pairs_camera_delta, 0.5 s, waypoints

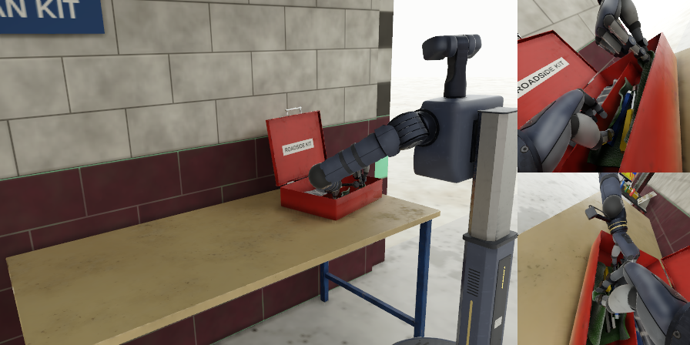R 498 52 2011, 9 98 16, -86 16 -49, 0, tips 15 41 125, 22 55 126, 7 45 63, -10 43 56, -22 42 51. L 360 117 2006, 9 73 68, -8 69 -72, 12, tips 15 -27 125, 15 -66 126, 7 -43 74, -9 -40 66, -21 -39 60. Base. Camera 697, -4 -97 -25

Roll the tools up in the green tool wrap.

R: position x=+0 y=+0 z=+0 grip=+1 thumb thumb_x=+1 thumb_y=+19 thumb_z=-8 index index_x=-2 index_y=-19 index_z=-8 middle middle_x=+0 middle_y=+0 middle_z=+0 ring ring_x=+0 ring_y=+0 ring_z=+0 little little_x=+0 little_y=+0 little_z=+0 | L: position x=+1 y=+7 z=+7 grip=-1 thumb thumb_x=+0 thumb_y=-1 thumb_z=+0 index index_x=+0 index_y=+1 index_z=+0 middle middle_x=+0 middle_y=+0 middle_z=+0 ring ring_x=+0 ring_y=+0 ring_z=-1 little little_x=+0 little_y=+0 little_z=+0 | base forward=+0 left=+0 turn_left=+0.0
